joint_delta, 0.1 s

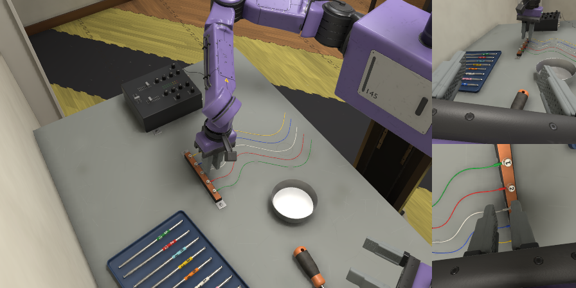R joints 105 59 68 110 59 89 -54, 512 -255 68, 17 -3 -98, 97 -18 18, 20. L joints 129 71 30 108 38 -58 56, 499 186 195, 23 -97 -7, -92 -20 -35, 94. Torso joints 682. Base. Camera 917 249 991, -40 -47 -79, -74 67 -3

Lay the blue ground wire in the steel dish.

R471573531561435506823500 L497500500500501500497500 T501 B500500500
